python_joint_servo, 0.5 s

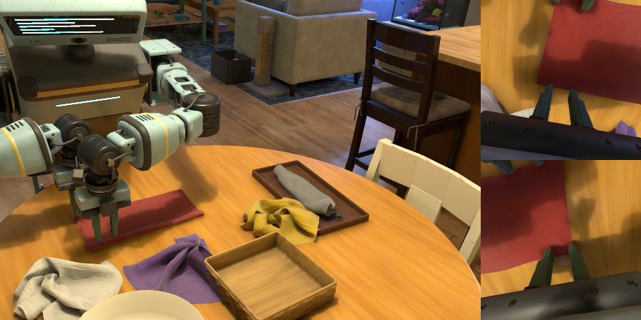R joints 114 30 -83 129 81 -97 96, 380 -87 35, 6 0 -100, 2 -100 0, 27. L joints 123 0 -90 76 92 -90 -103, 508 -68 41, -6 0 -100, -2 100 0, 26. Torso joints 293. Base. Camera 1423 -283 717, -75 47 -47, 51 86 5
right.servo_j([1.996, 0.525, -1.449, 2.253, 1.417, -1.699, 1.682])
right.gripper.move(0.027)
left.servo_j([2.152, 0.003, -1.576, 1.325, 1.611, -1.574, -1.797])
left.gripper.move(0.026)
torso.move(0.293)
base.move(0.000, 0.000, 0.000)

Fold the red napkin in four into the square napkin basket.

right.servo_j([1.988, 0.523, -1.453, 2.248, 1.406, -1.697, 1.705])
left.servo_j([2.138, -0.054, -1.580, 1.268, 1.598, -1.569, -1.824])
